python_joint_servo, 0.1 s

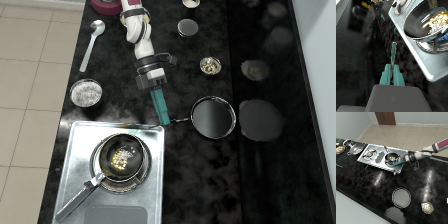R joints -21 46 77 -14 -7 91, 653 259 232, 82 35 -46, -30 -43 -85, 6. Camera 889 221 862, -38 7 -92, -3 100 9
arm.servo_j([-0.367, 0.808, 1.352, -0.253, -0.130, 1.588])
arm.gripper.move(0.006)

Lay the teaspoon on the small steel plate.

arm.servo_j([-0.460, 0.850, 1.290, -0.355, 0.072, 1.698])
arm.gripper.move(0.000)
